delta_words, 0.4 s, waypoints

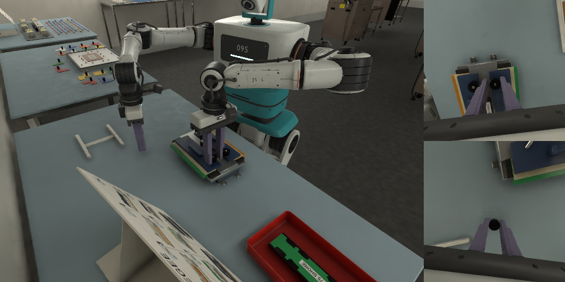R -246 515 690, 0 100 1, 28 1 -96, 26. L 5 488 589, 0 100 0, -80 0 -61, 30. Base. Camera 1404, 0 59 81, 100 0 0

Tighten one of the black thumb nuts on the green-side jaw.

R away 1 tipaway 0 close 9 L left 2 up 1 near 9 tipaway 0 close 1 B500500500
